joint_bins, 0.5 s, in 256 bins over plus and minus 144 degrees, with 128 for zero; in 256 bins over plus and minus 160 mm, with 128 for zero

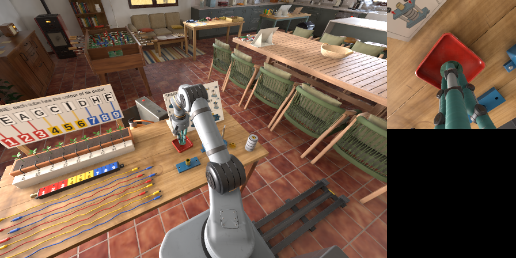R joints 27 -25 54 81 -14 53 -16, 641 -90 54, 0 -1 -100, 0 -100 1, 18. Torso joints 790. Camera 14 134 807, 64 -31 -70, -44 -90 0

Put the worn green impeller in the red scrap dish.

128 128 130 128 129 126 129 20 128
